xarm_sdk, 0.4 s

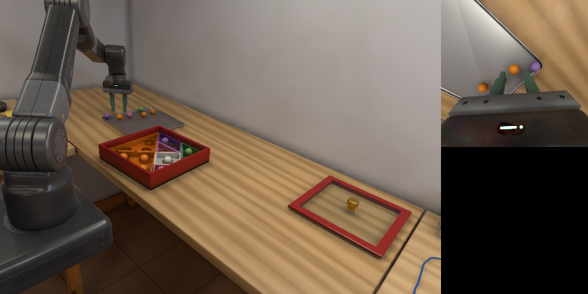R 534 468 53, -1 0 -100, -70 71 0, 38. Base. Camera -121 -704 538, 67 59 -44, 69 -72 9
arm.set_servo_cartesian([533.8, 468.3, 53.3, 179.8, -0.5, -135.4])
arm.set_gripper_position(291)
base.move(0.0, 0.0, 0.0)

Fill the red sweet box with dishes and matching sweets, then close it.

arm.set_servo_cartesian([533.4, 467.1, 50.2, 179.8, -0.4, -135.4])
base.move(0.0, -0.1, 0.0)
